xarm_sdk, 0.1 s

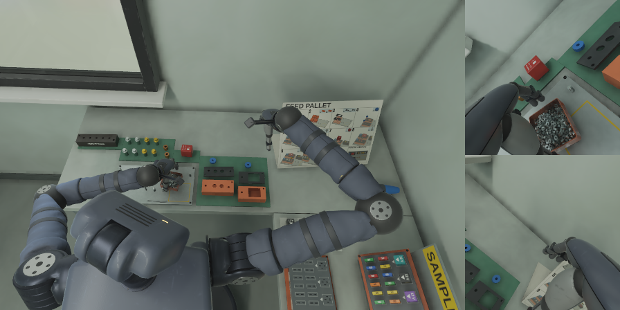R 487 -369 298, 0 0 -100, 100 0 0, 96, tips 15 -12 123, 21 106 124, 4 106 125, -13 107 122, -28 104 102. L 480 -8 47, 0 0 -100, -95 31 0, 88, tips 15 5 124, 24 -98 125, 6 -98 125, -10 -40 66, -21 -39 60. Camera -82 -153 1062, 54 -10 -84, -11 -99 5
right.set_servo_cartesian([487.0, -368.7, 298.5, -180.0, 0.0, 90.0])
right.set_gripper_position(850)
right.move_thumb(14.9, -12.0, 123.1)
right.move_index(21.1, 105.6, 124.2)
right.move_middle(3.9, 106.3, 125.3)
right.move_ring(-12.5, 106.7, 121.6)
right.move_little(-28.1, 104.3, 102.2)
left.set_servo_cartesian([480.4, -8.2, 47.4, 179.9, 0.1, -108.1])
left.set_gripper_position(781)
left.move_thumb(14.9, 4.8, 124.1)
left.move_index(24.1, -98.4, 125.4)
left.move_middle(5.8, -98.4, 125.3)
left.move_ring(-9.9, -39.9, 66.2)
left.move_little(-21.5, -39.1, 59.9)

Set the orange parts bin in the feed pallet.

right.set_servo_cartesian([487.1, -368.4, 298.6, -180.0, 0.0, 90.0])
left.set_servo_cartesian([480.3, -7.8, 35.1, 180.0, 0.1, -108.3])
left.set_gripper_position(702)
left.move_thumb(14.9, -0.7, 124.1)
left.move_index(24.1, -93.9, 125.4)
left.move_middle(5.8, -93.9, 125.3)
left.move_ring(-9.7, -40.0, 66.6)
left.move_little(-20.9, -39.1, 60.2)
